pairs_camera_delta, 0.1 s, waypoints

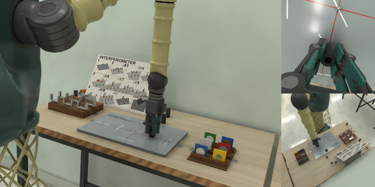R 53 163 1441, -9 96 28, 50 -20 84, 21. Base. Camera 590, 9 -96 -28

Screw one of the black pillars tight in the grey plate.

position x=+0 y=-1 z=+0 rotation rx=-1.3 ry=+14.7 rz=+4.2 grip=-9 | base forward=+0 left=+0 turn_left=+0.0
